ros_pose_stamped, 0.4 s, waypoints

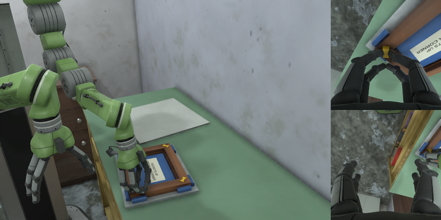R 631 -65 205, 0 0 -100, 0 100 0, 126, tips 18 -74 147, 18 74 147, -18 74 147, -18 -74 147. L 644 155 51, 17 5 -98, -28 96 0, 5, tips 18 10 147, 18 -11 147, -18 -7 146, -18 8 146. Base. Camera 1251 -259 653, -68 61 -42, 69 73 -5
right_pose: {position: {x: 0.6313, y: -0.0654, z: 0.2046}, orientation: {x: 0.000, y: -1.000, z: 0.000, w: 0.001}}
right_gripper: {position: 0.1261}
right_thumb: {thumb_x: 0.0184, thumb_y: -0.0738, thumb_z: 0.1467}
right_index: {index_x: 0.0184, index_y: 0.0737, index_z: 0.1467}
right_middle: {middle_x: -0.0184, middle_y: 0.0737, middle_z: 0.1467}
right_ring: {ring_x: -0.0184, ring_y: -0.0736, ring_z: 0.1467}
left_pose: {position: {x: 0.6438, y: 0.1551, z: 0.0512}, orientation: {x: -0.142, y: 0.986, z: 0.014, w: 0.087}}
left_gripper: {position: 0.0054}
left_thumb: {thumb_x: 0.0184, thumb_y: 0.0101, thumb_z: 0.1466}
left_index: {index_x: 0.0184, index_y: -0.0113, index_z: 0.1465}
left_middle: {middle_x: -0.0184, middle_y: -0.0066, middle_z: 0.1459}
left_ring: {ring_x: -0.0184, ring_y: 0.0075, ring_z: 0.1456}
base: {forward: 0.0000, left: 0.0000, turn_left: 0.000}

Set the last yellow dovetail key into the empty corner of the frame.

right_pose: {position: {x: 0.6317, y: -0.0654, z: 0.2044}, orientation: {x: 0.000, y: -1.000, z: 0.000, w: 0.001}}
left_pose: {position: {x: 0.6440, y: 0.1551, z: 0.0586}, orientation: {x: -0.143, y: 0.986, z: 0.014, w: 0.087}}
left_gripper: {position: 0.0118}
left_thumb: {thumb_x: 0.0184, thumb_y: 0.0135, thumb_z: 0.1464}
left_index: {index_x: 0.0184, index_y: -0.0141, index_z: 0.1469}
left_middle: {middle_x: -0.0184, middle_y: -0.0073, middle_z: 0.1472}
left_ring: {ring_x: -0.0184, ring_y: 0.0082, ring_z: 0.1469}
base: {forward: 0.0002, left: 0.0000, turn_left: 0.000}
